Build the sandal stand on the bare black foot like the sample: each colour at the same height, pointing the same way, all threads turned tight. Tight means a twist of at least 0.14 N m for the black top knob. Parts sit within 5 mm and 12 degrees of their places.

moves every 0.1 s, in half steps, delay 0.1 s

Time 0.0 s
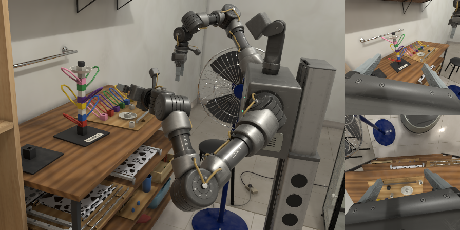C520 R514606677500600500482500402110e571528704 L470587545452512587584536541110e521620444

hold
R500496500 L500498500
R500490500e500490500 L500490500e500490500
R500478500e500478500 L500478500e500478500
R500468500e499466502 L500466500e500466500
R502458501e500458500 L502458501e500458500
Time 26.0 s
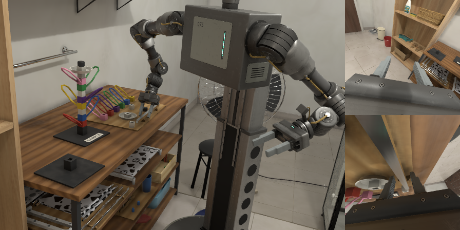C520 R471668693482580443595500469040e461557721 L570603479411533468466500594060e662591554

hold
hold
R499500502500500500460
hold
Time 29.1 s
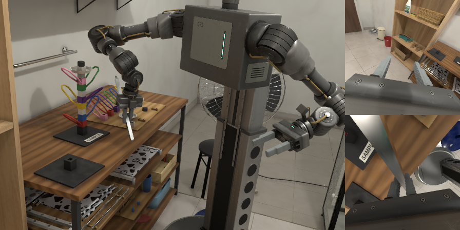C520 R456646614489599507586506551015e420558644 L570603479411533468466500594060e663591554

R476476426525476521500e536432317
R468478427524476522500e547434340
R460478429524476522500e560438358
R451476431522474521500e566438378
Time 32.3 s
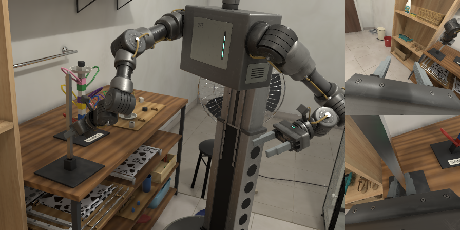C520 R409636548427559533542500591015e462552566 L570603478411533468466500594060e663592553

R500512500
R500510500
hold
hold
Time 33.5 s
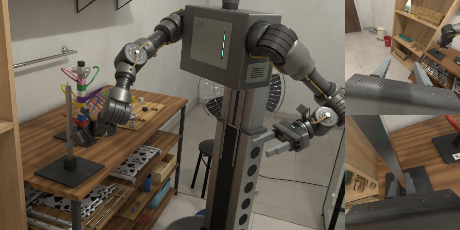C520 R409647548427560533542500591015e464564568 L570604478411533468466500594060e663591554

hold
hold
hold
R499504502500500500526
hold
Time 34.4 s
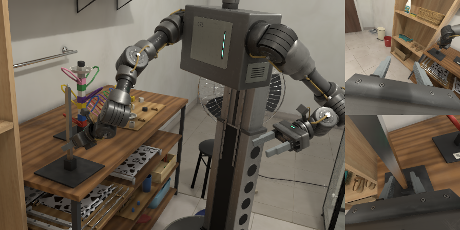C520 R409648548427559534542500591041e465567568 L570603479411533468466500594060e662591554

R513490494500498500505
R535476487499498497500e507462478
R548476500497500493500e492438483
R551490535493500488500e455432507
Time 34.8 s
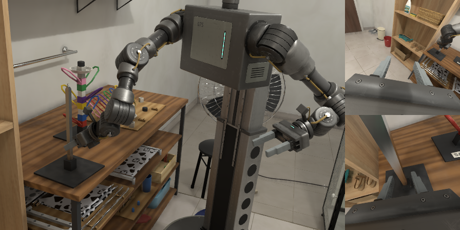C520 R413645547427560532541500591046e465564567 L570603479411533468466500594060e662591554

R548506562489500484500
R545516581486498477500
R545522593484498473500e414450561
R547524601481498474500e421456564
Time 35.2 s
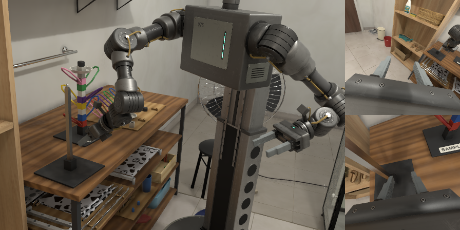C520 R423647559435571526539502592046e454552571 L570603479411533468466500594060e663591554

R550522603483498475500e427472570
R549520605485498476500e434488574
R546518606486498477500e437498581
R543516608487498480500e441512588
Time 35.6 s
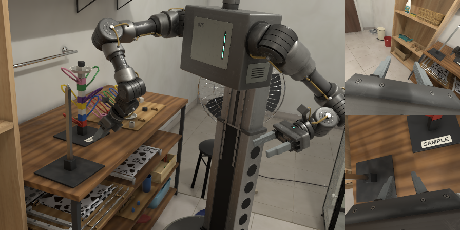C520 R433651580447583516538507592046e439546585 L570604478411533468466500594060e662592554

R539514606487498482500e447518590
R534510607489496484500
R528506608491496487500
R519506612493496488500e459522623
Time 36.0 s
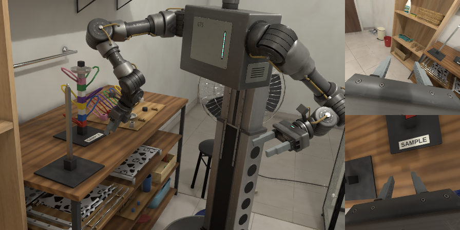C520 R440653602457590507537510592046e428548603 L570603479411533468466500594060e662591554

R512506612495498490500e459534664
R498506615497498493500e467534700
R488508616499498494500e492528735
R480508613501498498500e521524758
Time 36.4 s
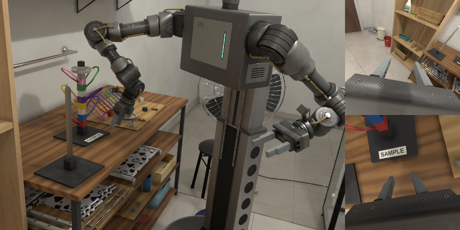C520 R442654625463593503536511593046e419554634 L570603478411533468466500594060e662592554

R476506613502498501500e555508756
R473504616505498503500e575488728
R472504615506498506500e588470694
R474504611506498509500
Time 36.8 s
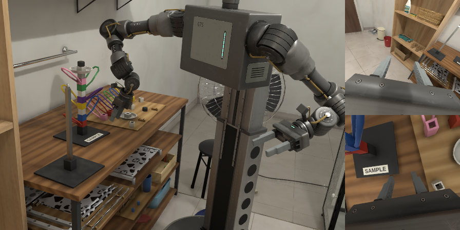C520 R437656648462592506535509593046e428556683 L570603479411533468466500594060e662591554

R476504613507498512500
R480504613509498515500
R483504615511498516500
R489502614513496518500
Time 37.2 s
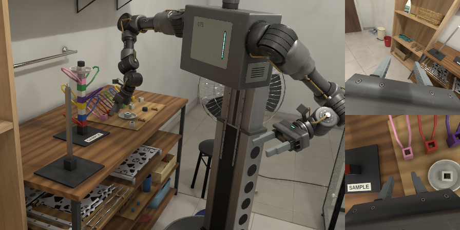C520 R433657672454588511534506594046e445549711 L570603479411533468466500594060e662591554

R492500609513496518500
R496500592511496516500
R496500569509496513500
R499500539506496509500e506512502
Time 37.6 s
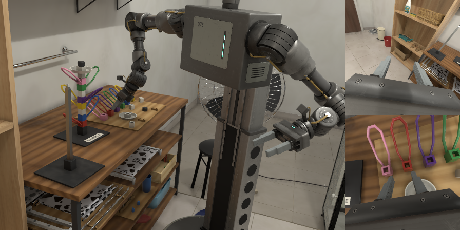C520 R431657692445581517531501595046e454546718 L570603479411533468466500594060e662591554

R499502516e502508501
R502502501e500504500
Re503504499
hold
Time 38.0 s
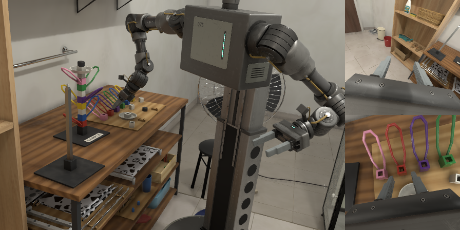C520 R431657696442579518530500595046e454547719 L570603479411533468466500594060e662592554

hold
hold
hold
R487514501500502500500
R476530504
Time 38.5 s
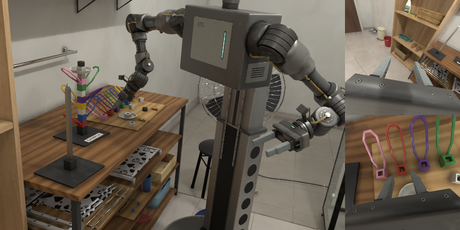C520 R431657696442579518530500595046e455547719 L570603479411533468466500594060e662591554

R470540507501502503500
R471538508
R479530508
R484520506
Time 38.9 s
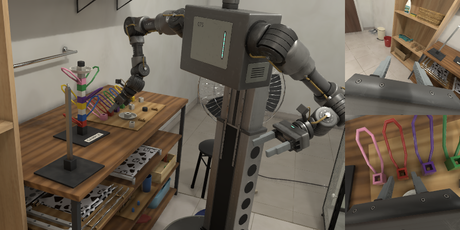C520 R426664697441579519531500595046e452551716 L570603479411533468466500594060e662591554

R493510503
hold
hold
R500500500500500500460
R500500500500500500460
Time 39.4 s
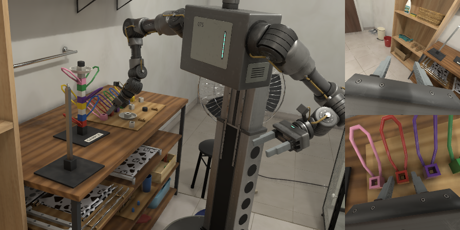C520 R424667698441579519531500595046e452553715 L570603479411533468466500594060e662591554

R500500500500500500460
R500500500500500500460
hold
hold
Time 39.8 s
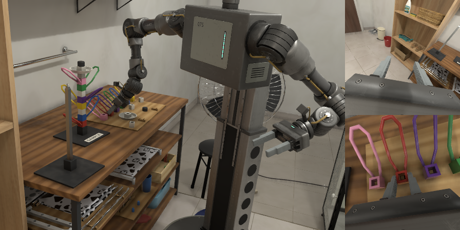C520 R424667698441579519531500595028e452553715 L570603479411533468466500594060e662591554

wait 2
R500470500
R503440495499498497500
R520430468499494494500
R541440436495490492500
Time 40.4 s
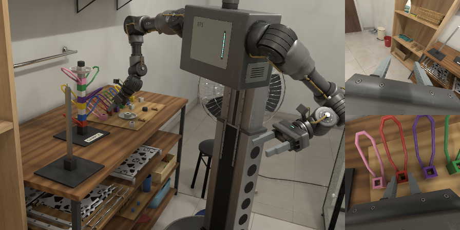C520 R424661698442579519531500595028e453548718 L570603479411533468466500594060e662591554

R556458412493488488500
R562476402491484485500
R566488397490480482500
R568494397490480482500
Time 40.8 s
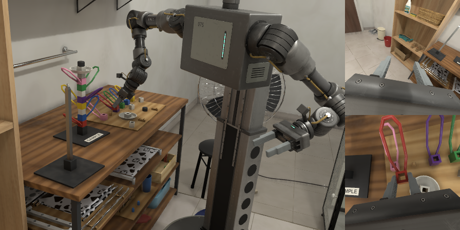C520 R434652682447584511523502597028e455544720 L570603479411533468466500594060e662591554

R567496398490478482500
R568498394491476480500e472534470
R567498391491472477500e460528458
R565500390491470477500
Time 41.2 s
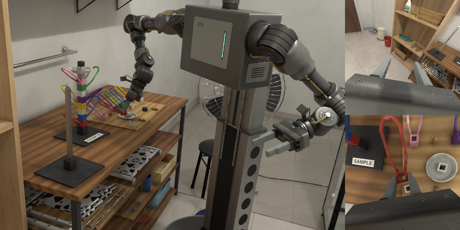C520 R448651660458591498508506600028e451550716 L570603479411533468466500594060e662591554

R562498395492470476500
R555496400493470477500
R542488401497470479500e393514332
R533482396500468481500e393494292
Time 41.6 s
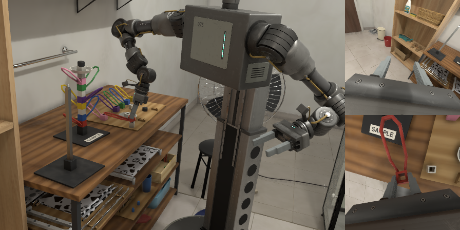C520 R460650638474595484488513598028e437556699 L570603479411533468466500594060e662591554

R519474408504472486500e403446269
R502472426505478492500e430404279
R493470441505482496500
R489464439504482498500
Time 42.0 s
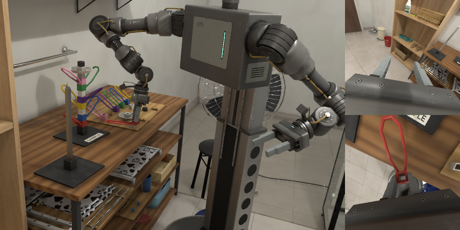C520 R465645619488597481470515594028e419547657 L570604478411533468466500594060e662591554

R484448428506480499500
R473432419505476503500e516376370
R469418419505476508500e531362389
R467410425504478509500e541360424
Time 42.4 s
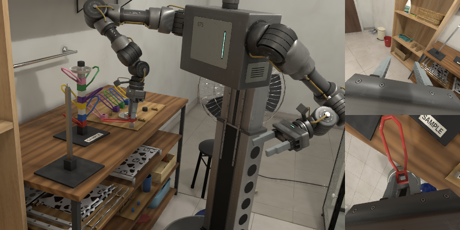C520 R462635605491598482457512589028e418527630 L570603479411533468466500594060e662591554

R465404435501480510500e550362456
R464402444499482513500e552366478
R466398450496482514500e555374499
R465396451493482515500e550390525
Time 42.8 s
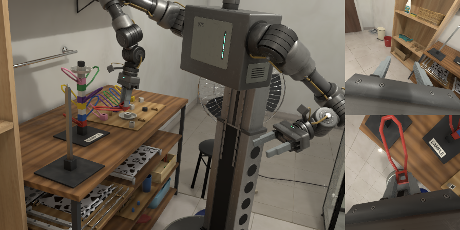C520 R455616591486597482443507582028e428499619 L570604478411533468466500594060e662592554

R461396449492480516500e529424559
R457400449490480515500e505464581
R447406445488480516500e487494587
R438414441486478517500e477518580
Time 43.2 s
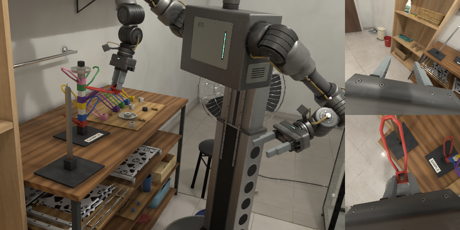C520 R447595581479594474432504573028e434482629 L570604478411533468466500594060e662592554

R430424434484476518500e473534568
R423434427481476519500e477534554
R419448422481476519500e481532538
R416464420479474518500e481538526
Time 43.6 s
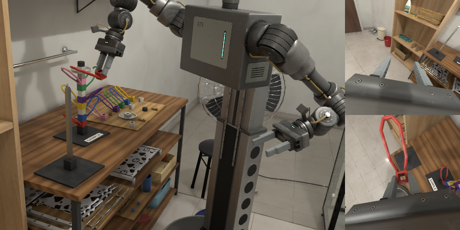C520 R434579568473588461420503561028e430487643 L570603479411533468466500594060e662591554

R415480422480476516500
R419492429481478514500
R434500444484482511500
R455502462488488507500
